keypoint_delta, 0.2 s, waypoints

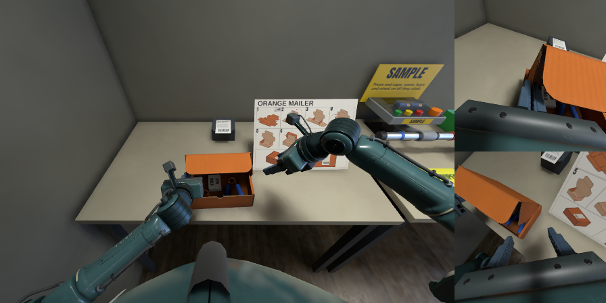R 144 398 375, -41 82 41, 67 -4 74, 70. L -133 476 392, -7 46 89, 100 -2 9, 2. Base. Head -4 43. Camera 609, 0 68 73, 100 0 0

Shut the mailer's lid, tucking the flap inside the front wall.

R473471532526518447493520470 L500501501503502499494502498 B500500500
